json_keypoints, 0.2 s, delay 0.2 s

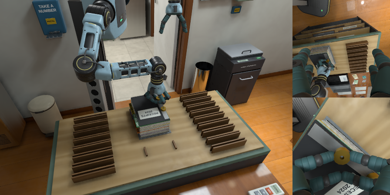R 369 -368 103, 0 1 -100, 92 -40 0, 18, tips 19 -16 110, 19 18 109, -19 6 104, -19 -7 104. L 418 -71 372, 5 -23 -97, 97 23 0, 112, tips 19 66 131, 19 -66 131, -19 -66 131, -19 66 131. Base. Camera 449 -1105 768, -14 75 -65, 99 16 -2
{"right": {"points": [368.7, -368.6, 222.6, 351.6, -360.1, 102.6, 386.4, -375.4, 102.6], "thumb": [18.6, -15.9, 109.5], "index": [18.6, 18.3, 109.2], "middle": [-18.6, 6.4, 104.4], "ring": [-18.6, -6.6, 104.1]}, "left": {"points": [412.0, -44.0, 488.6, 482.2, -56.0, 371.7, 354.0, -86.1, 371.9], "thumb": [18.6, 66.1, 131.0], "index": [18.6, -66.1, 131.0], "middle": [-18.6, -66.1, 131.0], "ring": [-18.6, 66.1, 131.0]}, "base": [0.0, 0.0, 0.000]}

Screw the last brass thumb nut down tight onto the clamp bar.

{"right": {"points": [358.0, -352.4, 224.0, 358.4, -340.4, 104.1, 359.2, -363.7, 104.0], "thumb": [18.6, -9.0, 104.9], "index": [18.6, 7.2, 102.2], "middle": [-18.6, 5.5, 104.4], "ring": [-18.6, -5.6, 104.1]}, "left": {"points": [412.2, -43.9, 488.5, 482.5, -55.9, 371.7, 354.3, -86.0, 371.8]}, "base": [0.2, 0.0, 0.000]}
